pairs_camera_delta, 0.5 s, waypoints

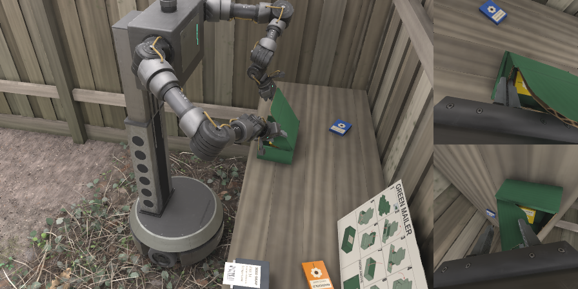R 258 -32 1577, 59 17 79, -80 28 54, 54. L 289 -179 1758, 53 74 42, -21 59 -78, 2. Base. Camera 1948, 1 -76 -65

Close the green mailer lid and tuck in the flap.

R: position x=+14 y=-23 z=+34 rotation rx=+11.1 ry=-3.9 rz=-7.5 grip=-16 | L: position x=+0 y=+0 z=+0 rotation rx=-0.3 ry=+0.1 rz=-0.2 grip=-2 | base forward=+0 left=+0 turn_left=+0.0
